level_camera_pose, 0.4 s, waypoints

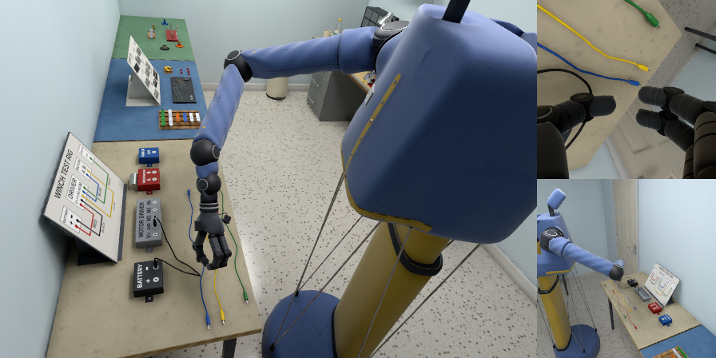R -66 903 619, 11 80 -59, 64 -51 -57, 24, tips 0 -24 159, 15 22 160, -15 23 160. Base. Camera 1017, 9 64 76, 99 -13 0
R484726405511580441564449443024t500500500i500500500m500500500 B500500500

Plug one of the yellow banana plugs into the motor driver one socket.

R491729392510595470598484485024
